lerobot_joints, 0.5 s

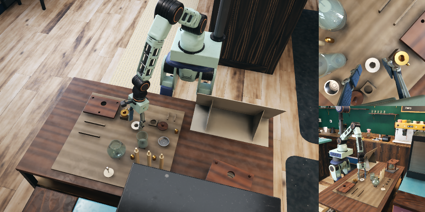R joints 15 46 -9 113 21 12 -7, 473 -200 856, 14 -10 -98, -56 -83 0, 74. Torso joints 445. Base. Camera 1271 115 2060, -61 -14 -78, -25 97 1
{"j1.pos": 15.3, "j2.pos": 46.3, "j3.pos": -9.2, "j4.pos": 113.3, "j5.pos": 20.8, "j6.pos": 11.8, "j7.pos": -7.1, "grip.pos": 53, "t1.pos": 445.5, "forward.pos": 0.0, "left.pos": 0.0, "turn_left.pos": 0.0}

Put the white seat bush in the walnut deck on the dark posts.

{"j1.pos": 16.2, "j2.pos": 48.1, "j3.pos": -8.2, "j4.pos": 112.8, "j5.pos": 20.9, "j6.pos": 10.3, "j7.pos": -7.4, "grip.pos": 53, "t1.pos": 445.5, "forward.pos": 0.0, "left.pos": 0.0, "turn_left.pos": 0.0}
